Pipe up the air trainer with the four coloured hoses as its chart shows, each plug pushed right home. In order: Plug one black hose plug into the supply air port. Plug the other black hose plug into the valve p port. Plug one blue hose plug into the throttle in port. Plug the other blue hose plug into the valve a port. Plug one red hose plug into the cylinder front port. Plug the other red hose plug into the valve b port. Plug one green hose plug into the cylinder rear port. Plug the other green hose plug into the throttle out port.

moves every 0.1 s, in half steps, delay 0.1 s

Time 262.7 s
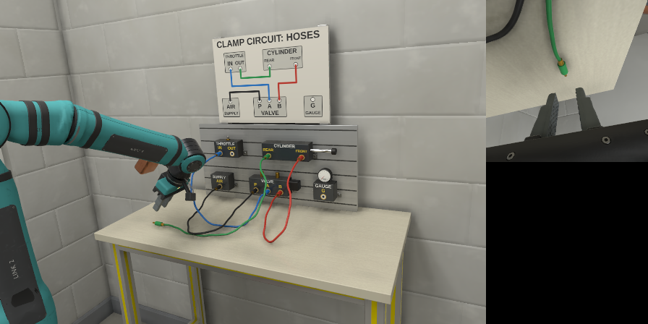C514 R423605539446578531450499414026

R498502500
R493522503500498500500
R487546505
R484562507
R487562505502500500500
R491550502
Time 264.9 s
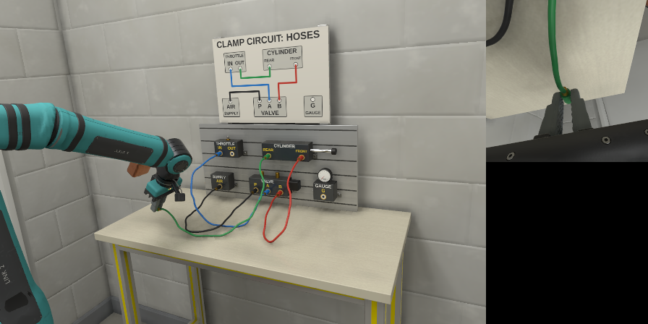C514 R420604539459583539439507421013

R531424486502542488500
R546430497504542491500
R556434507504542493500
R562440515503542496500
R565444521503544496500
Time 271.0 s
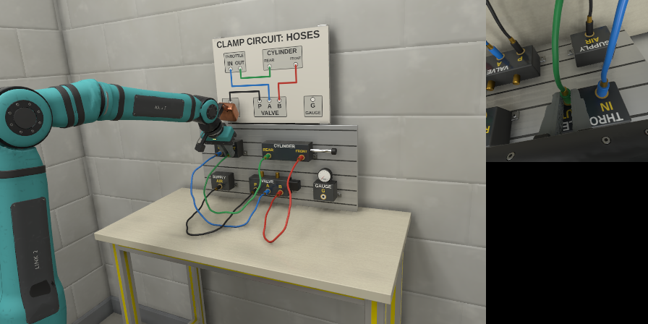C514 R483574579530577556412500548013

hold
hold
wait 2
R496486491
R490468480500500500510
R481440464498500502500
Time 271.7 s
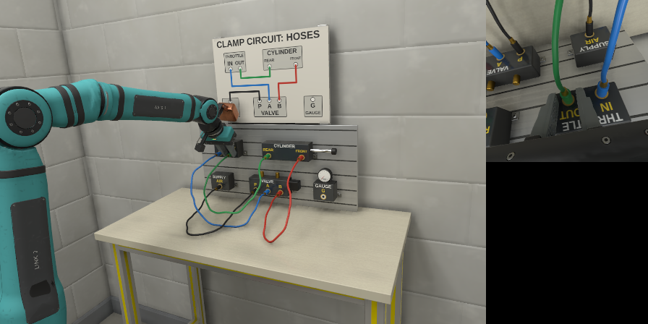C514 R483574579530578555412500548027

R474418448493498505537
R467406438489498506500
R464402434484498507540
R463404431482500509536
R463404429482500511500
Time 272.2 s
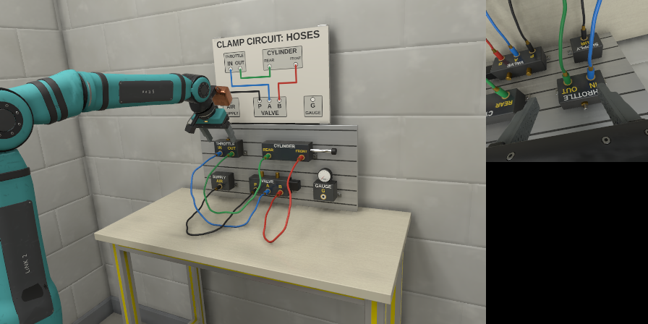C514 R476554566526583550412500547106

R464404427482500511500
R462406427482500511500
R464416434484500507500
R472434447
R482458466496502501500
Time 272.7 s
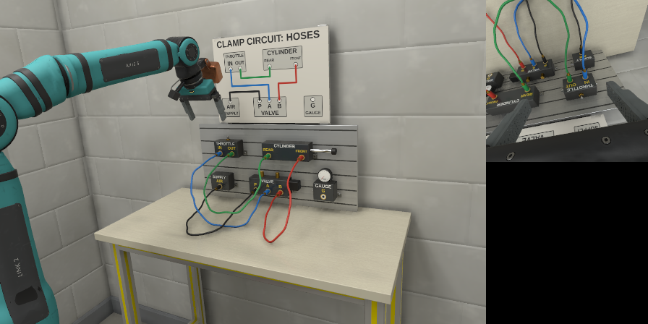C514 R468535552521590539412500547110

R491480482498502502500
hold
hold
hold
R498496498
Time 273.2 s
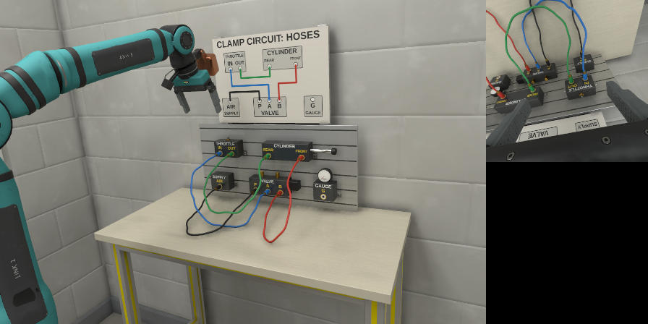C514 R466530548520591537412500547110

hold
hold
R498496498
hold
hold
hold
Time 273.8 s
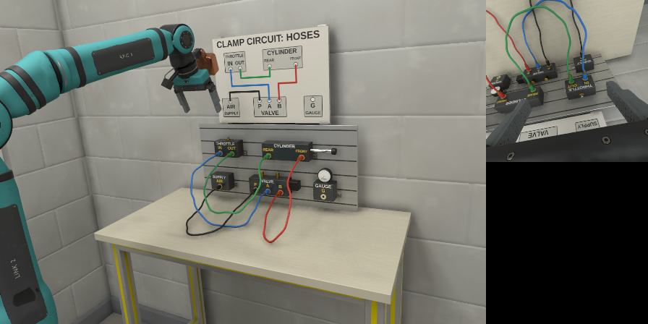C514 R466530547520591537412500547110

hold
hold
hold
hold
hold
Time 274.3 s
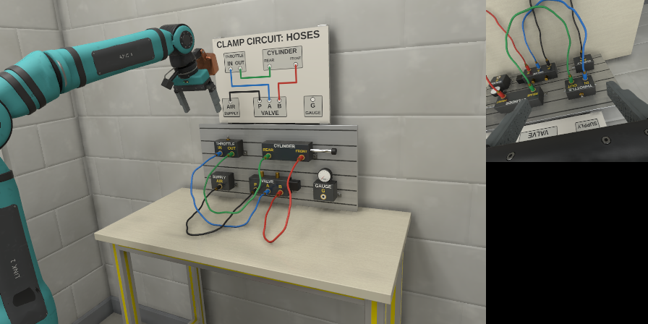C514 R466530547520591537412500547110

hold
hold
hold
hold
hold
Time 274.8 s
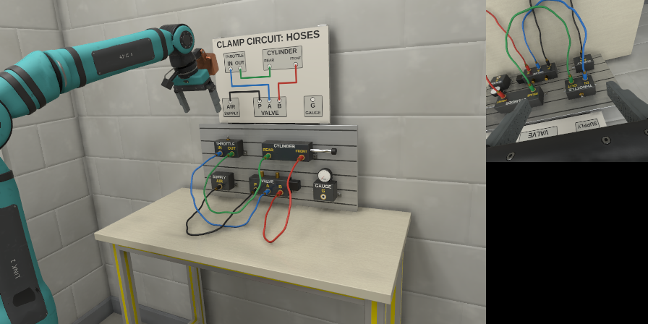C514 R466530547520591537412500547110

done
